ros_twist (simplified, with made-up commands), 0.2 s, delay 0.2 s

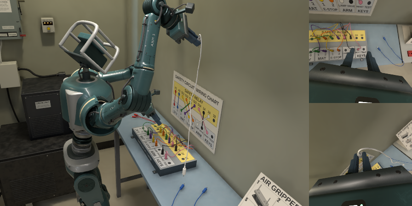R 377 -397 1607, 83 2 -55, -32 -80 -51, 12. L 360 -137 1144, 56 -15 -82, -25 -97 0, 36. Base. Camera -130 -1184 1774, 37 83 -42, 92 -39 3

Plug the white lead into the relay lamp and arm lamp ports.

right_twist: {linear: {x: 0.010, y: 0.117, z: -0.006}, angular: {x: -0.31, y: -0.03, z: 0.42}}
right_gripper: {position: 0.000}
left_twist: {linear: {x: 0.000, y: 0.000, z: 0.000}, angular: {x: 0.00, y: 0.00, z: 0.00}}
left_gripper: {position: 0.036}
cmd_vel: {linear: {x: 0.000, y: 0.000}, angular: {z: 0.00}}
